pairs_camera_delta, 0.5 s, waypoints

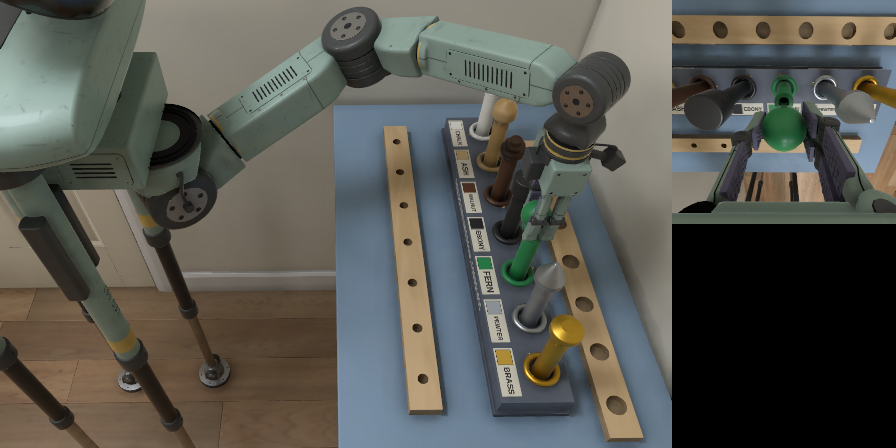R 307 -11 900, 0 62 78, 1 78 -62, 42. Base. Camera 901, 0 -62 -78

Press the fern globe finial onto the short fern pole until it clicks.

position x=+6 y=+1 z=+2 rotation rx=-0.1 ry=+0.1 rz=-0.1 grip=-11 | base forward=+0 left=+0 turn_left=+0.0
